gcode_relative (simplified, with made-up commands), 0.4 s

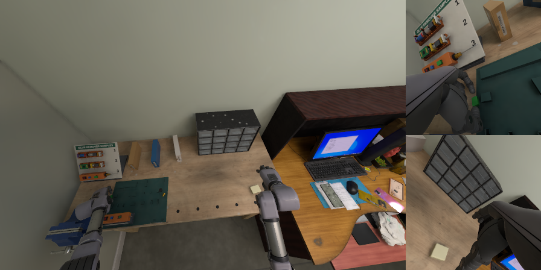R 445 -337 1108, 8 -22 -97, 100 -2 9, 96, tips 15 -12 123, 26 105 124, 5 106 125, -16 106 122, -40 102 103. L 506 554 884, 0 0 -100, -93 -38 0, 16, tips 15 -25 108, 23 -68 110, 5 -43 74, -11 -40 66, -27 -38 59. Base. Camera 235 -7 1804, 61 -6 -79, -9 -100 0

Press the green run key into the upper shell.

T2 G91 G1 X-0.3 Y-0.1 Z-1.0 A0.0 B0.0 C0.0 S14.0
T2 M100 (thumb) 0.4 -2.1 -0.7
T2 M100 (index) 0.0 2.0 0.0
